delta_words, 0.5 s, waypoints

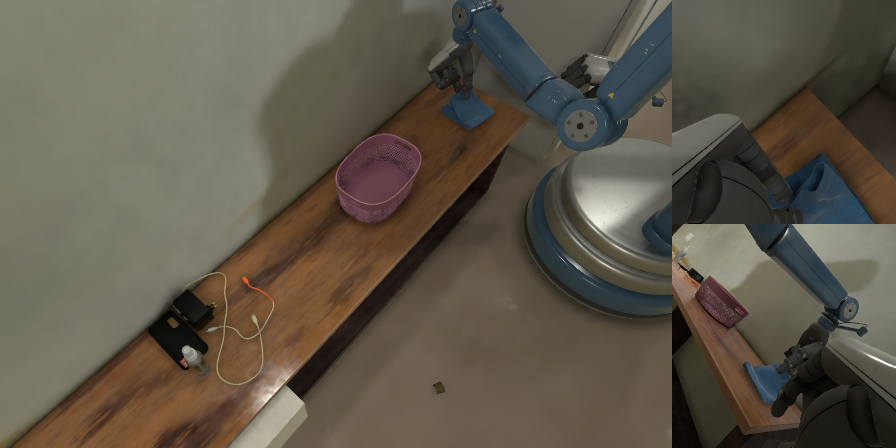R 686 978 1097, -57 81 11, -82 -57 -6, 12, tips 21 43 176, 31 90 178, 2 62 106, -14 57 94, -30 55 84. L 386 975 1131, 37 86 -36, 59 -52 -62, 0, tips 21 -51 177, 24 -70 178, 9 -64 89, -14 -61 80, -31 -59 73. Camera 1038, 0 84 55, 100 1 0

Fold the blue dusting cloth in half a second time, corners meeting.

R right 0 tipaway 0 close 1t500500500i499500500m500500499r500500500l500500499 L left 4 down 9 away 6 tipnear 1 tipright 1t502473491i504525489m500500500r500500500l501500500
